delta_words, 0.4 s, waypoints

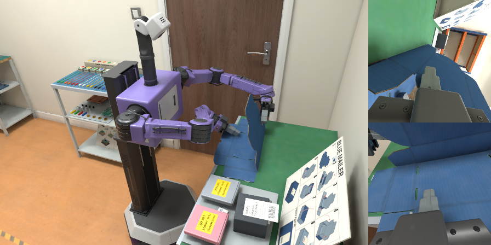R 220 840 1150, 84 48 -26, -30 0 -95, 0. L 354 766 1141, -27 28 -92, -9 -96 -26, 0. Base. Camera 1641, -4 55 84, 100 7 0

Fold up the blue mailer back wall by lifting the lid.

R down 9 near 1 tipleft 2 L left 33 down 40 away 9 tipaway 17 tipright 5
